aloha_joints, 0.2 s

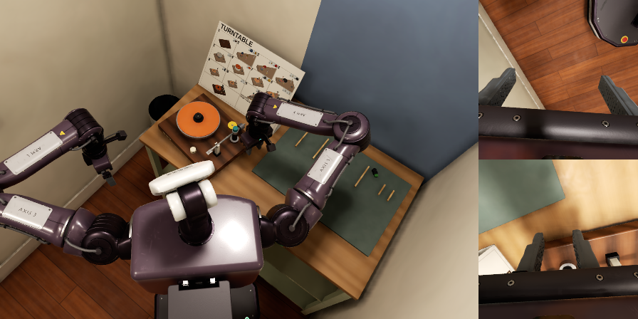R joints 116 44 -125 108 -68 12 -58, 464 -213 124, 0 1 -100, -48 88 1, 37. L joints 134 68 -129 125 -84 14 72, 384 301 188, 0 0 -100, -94 -34 0, 110. Torso joints 756. Base. Camera -188 -26 1293, 46 -10 -88, -9 -99 6
[2.346, 1.188, -2.250, 2.179, -1.460, 0.247, 1.261, 1.00, 2.019, 0.765, -2.181, 1.890, -1.189, 0.213, -1.006, 0.34, 0.756, 0.000, 0.000, 0.000]

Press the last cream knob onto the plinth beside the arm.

[2.347, 1.187, -2.250, 2.179, -1.460, 0.247, 1.262, 1.00, 2.034, 0.897, -2.251, 1.908, -1.179, 0.168, -1.126, 0.34, 0.755, 0.000, 0.000, 0.000]
